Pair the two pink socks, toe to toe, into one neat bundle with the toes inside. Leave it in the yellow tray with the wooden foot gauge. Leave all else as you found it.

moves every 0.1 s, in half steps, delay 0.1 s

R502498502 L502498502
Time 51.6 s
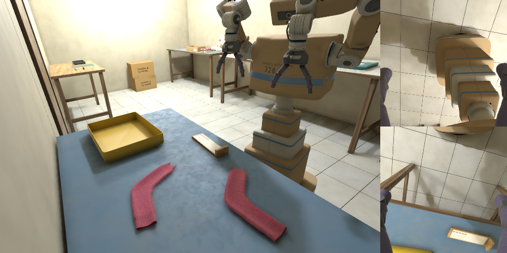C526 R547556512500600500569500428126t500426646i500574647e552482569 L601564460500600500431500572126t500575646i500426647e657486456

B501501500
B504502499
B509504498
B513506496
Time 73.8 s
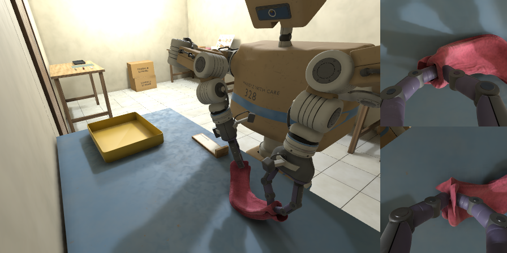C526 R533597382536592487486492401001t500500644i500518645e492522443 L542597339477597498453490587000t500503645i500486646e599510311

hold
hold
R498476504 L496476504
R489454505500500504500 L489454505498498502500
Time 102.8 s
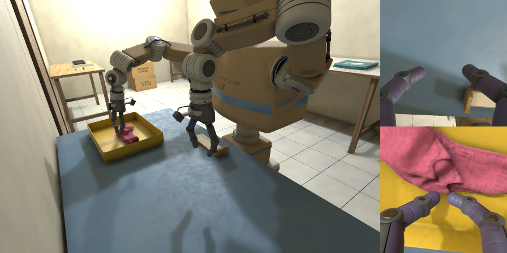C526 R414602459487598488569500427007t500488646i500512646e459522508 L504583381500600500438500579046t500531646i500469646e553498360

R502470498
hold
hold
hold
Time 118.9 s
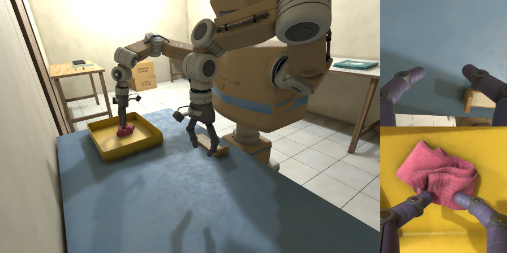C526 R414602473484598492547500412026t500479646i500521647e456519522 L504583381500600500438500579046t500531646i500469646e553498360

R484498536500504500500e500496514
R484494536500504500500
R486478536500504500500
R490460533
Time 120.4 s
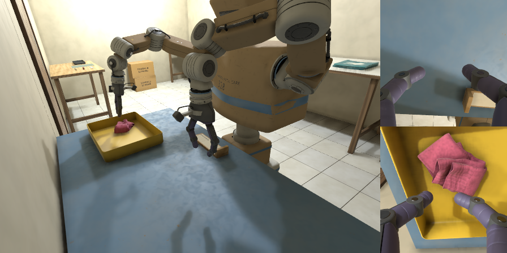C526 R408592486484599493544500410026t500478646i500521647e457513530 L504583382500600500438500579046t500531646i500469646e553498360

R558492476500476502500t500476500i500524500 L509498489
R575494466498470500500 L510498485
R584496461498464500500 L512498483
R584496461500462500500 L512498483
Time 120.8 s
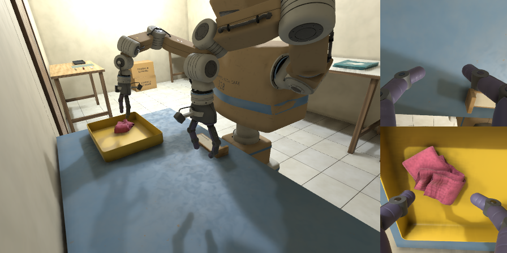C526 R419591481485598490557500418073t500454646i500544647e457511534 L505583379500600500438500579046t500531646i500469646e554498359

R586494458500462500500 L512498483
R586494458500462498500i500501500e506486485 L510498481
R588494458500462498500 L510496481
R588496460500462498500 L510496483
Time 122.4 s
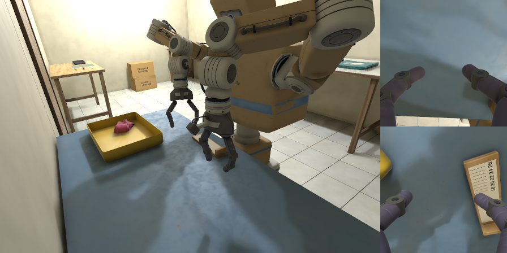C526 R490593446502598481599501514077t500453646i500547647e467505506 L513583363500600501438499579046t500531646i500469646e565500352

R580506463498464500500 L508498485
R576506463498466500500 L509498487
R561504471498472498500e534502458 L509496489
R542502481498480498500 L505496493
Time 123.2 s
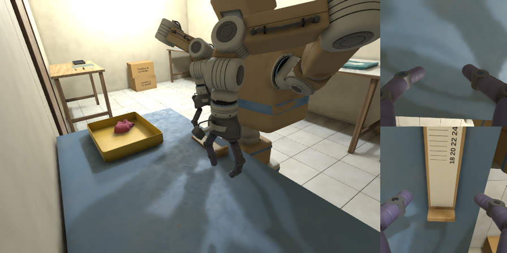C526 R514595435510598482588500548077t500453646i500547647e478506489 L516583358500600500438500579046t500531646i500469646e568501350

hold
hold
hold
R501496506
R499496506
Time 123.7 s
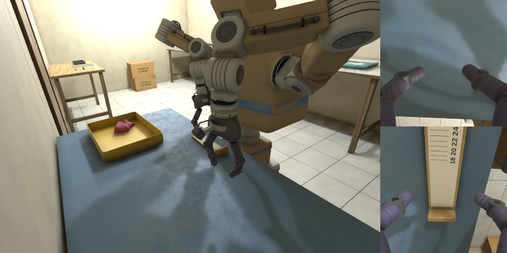C526 R513595435510598482588500548077t500453646i500547647e478506489 L516583358500600500438500579046t500531646i500469646e568501350

hold
hold
hold
R500518502
R500538502
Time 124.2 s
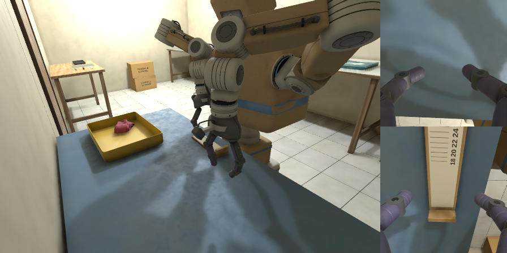C526 R513595435510598482588500548077t500453646i500547647e478506490 L516583358500600500438500579046t500531646i500469646e568501350

R500550502
R500550502
R500546502
R500534502
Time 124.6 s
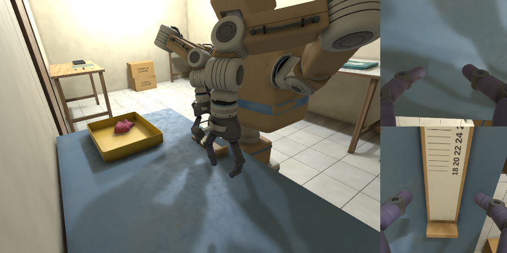C526 R513605435510598482588500548077t500453646i500547647e476513487 L515583358500600500438500579046t500531646i500469646e568501350

R502516504
R502504504
hold
R500498502
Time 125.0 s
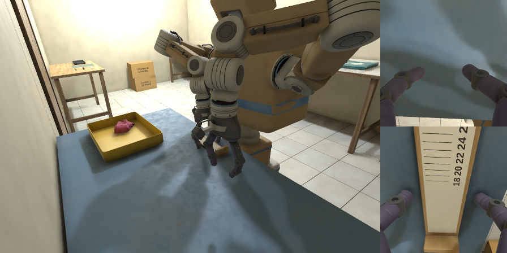C526 R513610435510598482588500548077t500453646i500547647e476516485 L516583358500600500438500579046t500531646i500469646e568501350

Rt500506500i500494500
Rt500512500i500488500
Ri500488500
Rt500511500i500488500
Rt500502500i500496500
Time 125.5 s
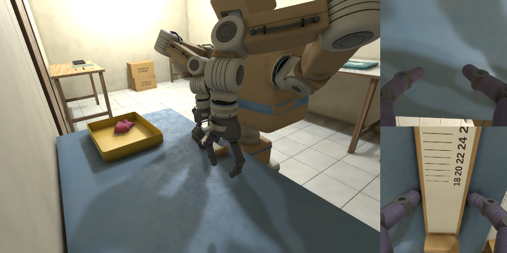C526 R513610435510598482588500548057t500463646i500537647e476516485 L516583358500600500438500579046t500531646i500469646e568501350

Rt500511498i500484497
Rt500520494i500471491
Rt500526491i500463486
Rt500525492i500464487
Rt500526492i500462486
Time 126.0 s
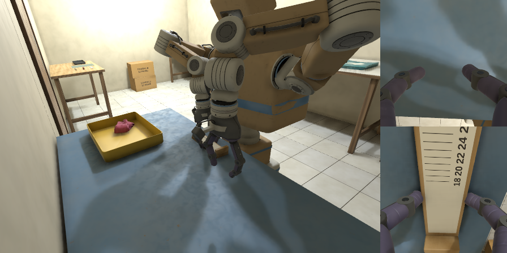C526 R513610435510598482588500548049t500467645i500533646e476516485 L516583358500600500438500579046t500531646i500469646e568501350

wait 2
R498478504
R494454505500502500500
R488428503500506500500 L502496502
R480414504500510500500
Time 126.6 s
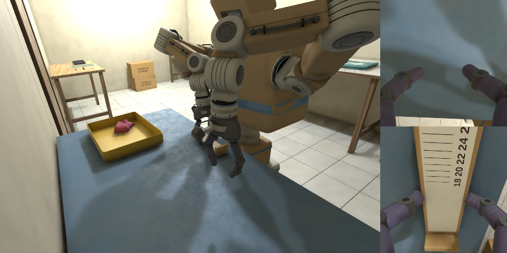C526 R512606435510598482588500547049t500467646i500533646e476513487 L516583358500600500438500579046t500531646i500469646e568501350

R463426508500520500500e494456539
R443452512500532500500e486472540
R431476512500536500500e480488536
R429488512500538500500
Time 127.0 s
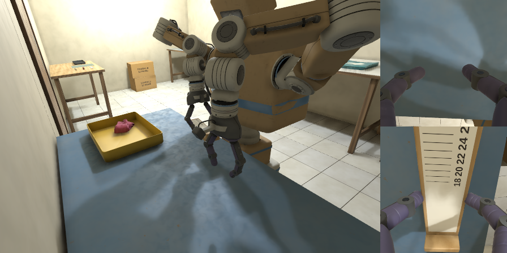C526 R504592436507598481594500534049t500467646i500533646e474505495 L516583358500600500438500579046t500531646i500469646e568501350

R429494512500538500500
R431496514500538500500
R431496514500538502500
R429494512500538502500
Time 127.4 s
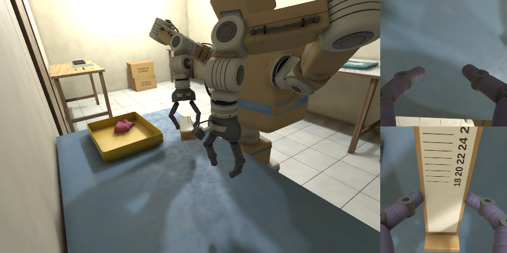C526 R489590438502598480600500507049t500467646i500533646e470505501 L516583358500600500438500579046t500531646i500469646e568501350

R429494512500538500500
R429496514498538500500
R429498514498538502500
R429498512500538502500
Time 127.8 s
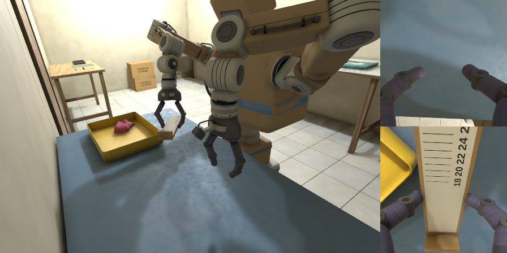C526 R474590440496598480598499479049t500467646i500533646e466506506 L516583358500600500438500579046t500531646i500469646e568501350

R431498512500538500500
R431498512500538500500
R429500512500538502500
R431500512500536502500
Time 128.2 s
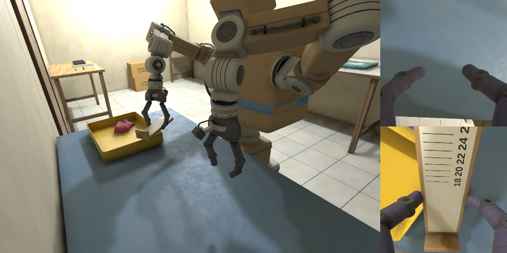C526 R458590442491598482588499452049t500467646i500533646e464508507 L516583358500600500438500579046t500531646i500469646e568501350

R429500512498538502500e501506490
R431500512498538502500
R433498511500536502500
R435500513500534502500
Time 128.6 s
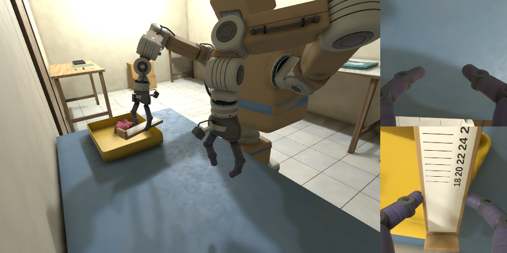C526 R443591444486598485572500430049t500467646i500533646e464510506 L516583358500600500438500579046t500531646i500469646e568501350

R449500510500528500500
R465498508498520500500
R483496506498510502500
hold
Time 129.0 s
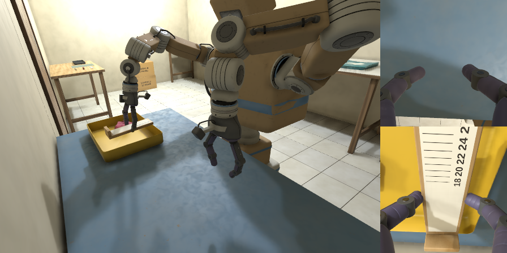C526 R431591445484598488556500417049t500467646i500533646e465513503 L516583358500600500438500579046t500531646i500469646e568501350

hold
hold
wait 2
R504498504
hold
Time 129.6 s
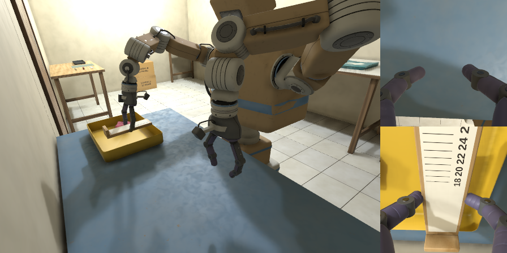C526 R431591445482598488555500417049t500467646i500533646e464513503 L516583358500600500438500579046t500531646i500469646e568501350

hold
hold
R501516506
R499536508
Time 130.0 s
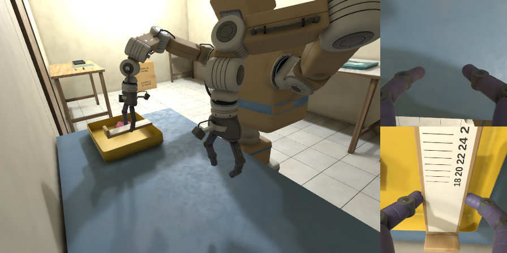C526 R431592445482598488555500417049t500467646i500533646e464513503 L516583358500600500438500579046t500531646i500469646e568501350

R499544508
R501542506
R502540504
R502536502
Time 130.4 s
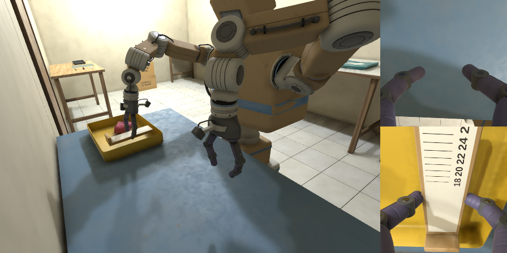C526 R430601446482598488555500417049t500467646i500533646e462518504 L516583358500600500438500579046t500531646i500469646e568501350

R502532502
R502530504
R502518504
hold
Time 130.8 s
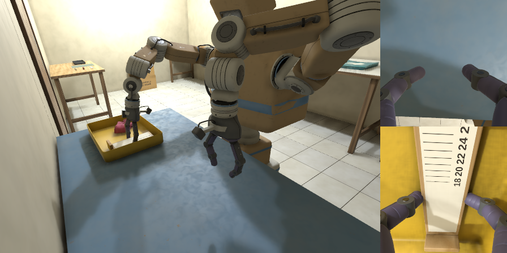C526 R431609446483598488555500417049t500467646i500533646e461523503 L516583358500600500438500579046t500531646i500469646e568501350

hold
R500496502t500520495i500470491
Rt500507499i500489498
R502494504t500499500i500501500
R502494504t500497500i500503500
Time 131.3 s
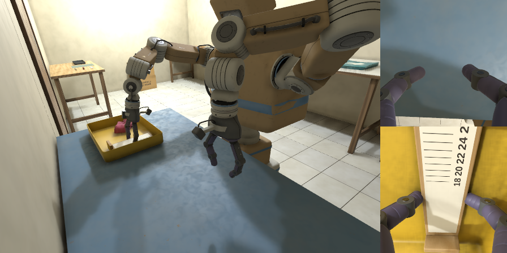C526 R430609446482598488555500417050t500467646i500534646e461523503 L516583358500600500438500579046t500531646i500469646e568501350

Rt500495500i500505500
R500492502t500487500i500512500
R502482502
R502468504t500493500i500507500
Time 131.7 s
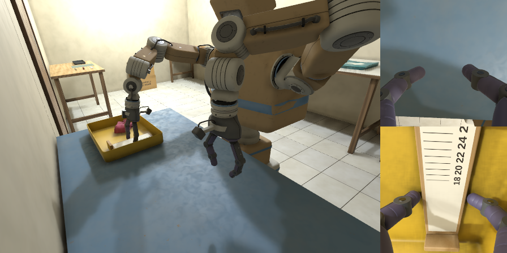C526 R430608446482598488555500417062t500461646i500539646e461523503 L516583358500600500438500579046t500531646i500469646e568501350

R502444504
R505420506
R519404512
R541404522e522428520
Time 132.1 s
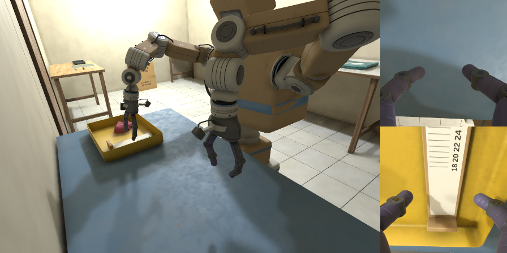C526 R431595446482598488555500417076t500453646i500546646e463513505 L516583358500600500438500579046t500531646i500469646e568501350

R562422533e520428536
R577440540e519438544
R568460537e516454536 Le493494507
R549474527502500498500e512470521
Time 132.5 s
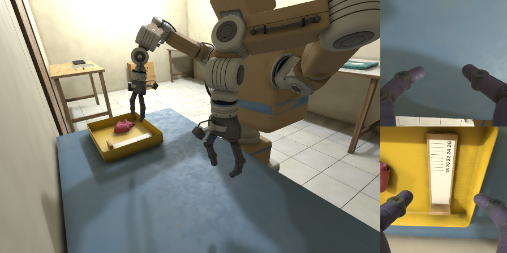C526 R442581452481597488555500417076t500453646i500546646e466502513 L516583358500600500438500579046t500531646i500469646e568501350

R528486515
hold
R502498504
R500498504
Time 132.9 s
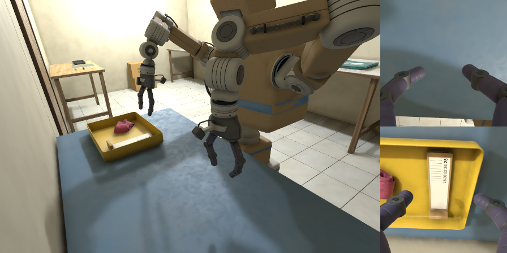C526 R448578455482598488555500417076t500453646i500546646e468498516 L516583358500600500438500579046t500531646i500469646e568500351

hold
hold
hold
hold
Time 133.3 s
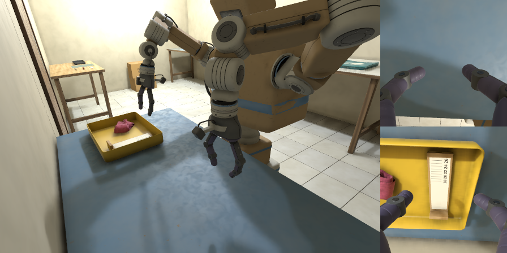C526 R448578455482598489555500417076t500453646i500546646e468498516 L516583358500600500438500579046t500531646i500469646e568500351

hold
hold
hold
hold
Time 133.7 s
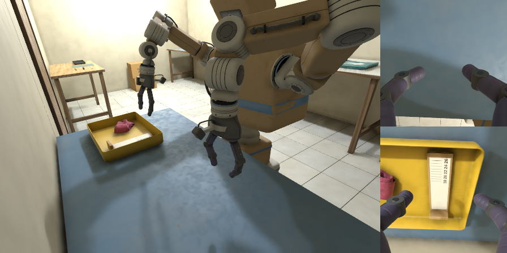C526 R448578455482598489555500417076t500453646i500546646e468498516 L516583358500600500438500579046t500531646i500469646e568500351

done
